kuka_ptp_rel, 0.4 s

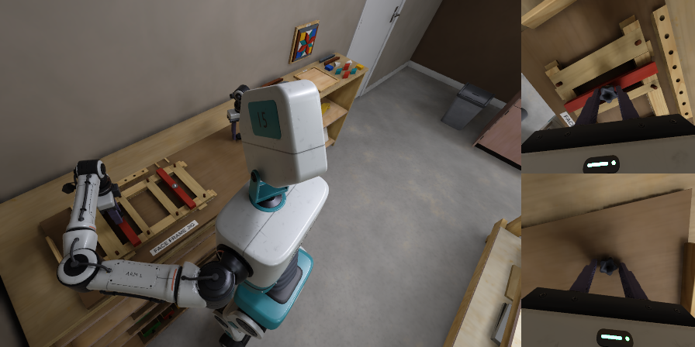R joints 93 63 -98 72 -87 86 -140, 508 -477 41, 0 0 -100, -51 -86 0, 53. L joints 91 34 -86 76 89 -95 103, 553 214 85, 0 0 -100, 88 -48 0, 38. Torso joints 372. Base. Camera -98 390 984, 30 -58 -76, -82 -56 11

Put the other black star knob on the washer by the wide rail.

R: PTP_REL {A1 -0.47, A2 -0.18, A3 -0.10, A4 -0.15, A5 -0.01, A6 -0.45, A7 0.05}
R: GRIP(13.4)
L: GRIP(28.3)
